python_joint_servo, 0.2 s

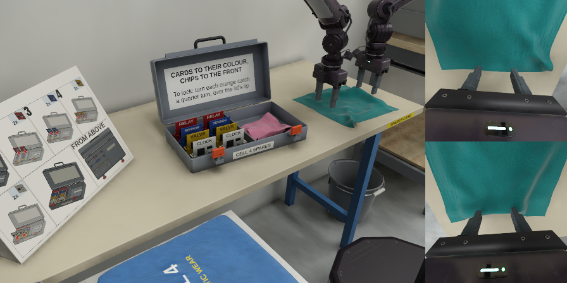R joints 75 25 -112 93 -62 -15 67, 409 -86 48, 0 0 -100, 100 0 0, 59. L joints 79 30 -118 97 -58 -13 66, 408 125 48, 0 0 -100, -100 0 0, 59. Torso joints 883. Base. Camera -432 1086 638, 73 -43 -53, -51 -86 0
right.servo_j([1.308, 0.430, -1.954, 1.626, -1.083, -0.269, 1.176])
right.gripper.move(0.059)
left.servo_j([1.381, 0.520, -2.056, 1.689, -1.008, -0.228, 1.146])
left.gripper.move(0.059)
torso.move(0.883)
base.move(0.000, 0.000, 0.000)

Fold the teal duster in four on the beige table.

right.servo_j([1.301, 0.427, -1.959, 1.614, -1.074, -0.270, 1.168])
left.servo_j([1.391, 0.508, -2.086, 1.684, -0.983, -0.221, 1.154])
torso.move(0.882)
